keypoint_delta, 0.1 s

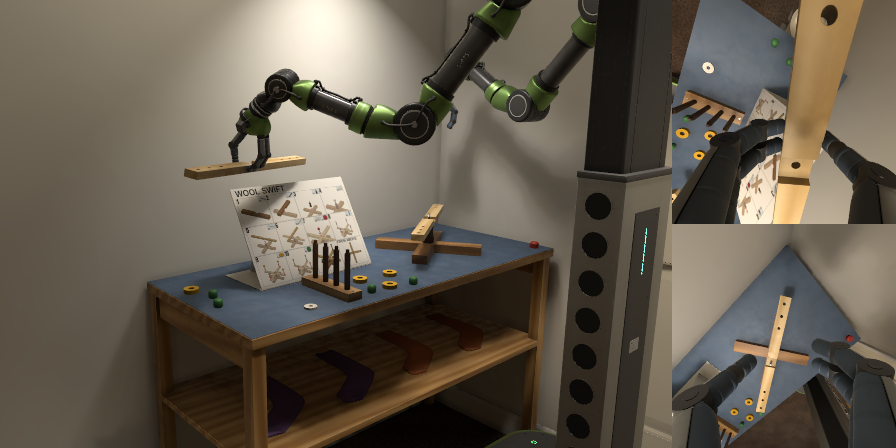R 369 130 2257, 4 100 6, 100 -4 4, 60, tips 0 -39 145, 12 38 147, -12 38 147. L -226 206 1648, -13 99 9, -89 -16 43, 34, tips 0 45 146, 12 -5 143, -12 -6 144. Base. Camera 1351, 0 21 98, 100 0 0

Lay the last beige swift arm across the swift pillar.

R502500492483495485492504491t500500500i500501500m500500500 L517499501512499511483498521t500470494i500523486m500515492 B500500500
